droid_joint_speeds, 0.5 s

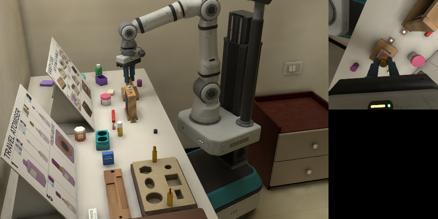R joints 15 -2 109 1 73 -124, 436 -99 91, 0 1 -100, 95 32 0, 24. Torso joints 200. Camera 1155 1300 763, -48 -74 -47, -84 54 1

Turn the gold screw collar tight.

[0.00, 0.00, 0.00, 0.00, -0.01, 0.90, 1.00, 0.000]
